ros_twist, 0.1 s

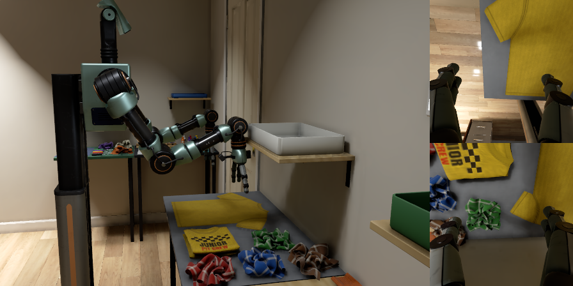R 549 -165 981, 8 0 -100, 0 100 0, 126, tips 0 -75 146, 12 74 147, -12 74 147. L 523 329 965, 0 0 -100, 0 -100 0, 126, tips 0 75 145, 12 -74 147, -12 -74 147. Base. Camera 145 -1575 1413, 20 96 -18, 98 -20 1

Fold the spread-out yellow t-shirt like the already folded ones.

right_twist: {linear: {x: 0.000, y: 0.000, z: 0.000}, angular: {x: 0.00, y: 0.00, z: 0.00}}
right_gripper: {position: 0.126}
right_thumb: {thumb_x: 0.000, thumb_y: 0.000, thumb_z: 0.000}
right_index: {index_x: 0.000, index_y: 0.000, index_z: 0.000}
right_middle: {middle_x: 0.000, middle_y: 0.000, middle_z: 0.000}
left_twist: {linear: {x: 0.000, y: 0.000, z: 0.000}, angular: {x: 0.00, y: 0.00, z: 0.00}}
left_gripper: {position: 0.126}
left_thumb: {thumb_x: 0.000, thumb_y: 0.000, thumb_z: 0.000}
left_index: {index_x: 0.000, index_y: 0.000, index_z: 0.000}
left_middle: {middle_x: 0.000, middle_y: 0.000, middle_z: 0.000}
cmd_vel: {linear: {x: 0.011, y: 0.019}, angular: {z: 0.00}}
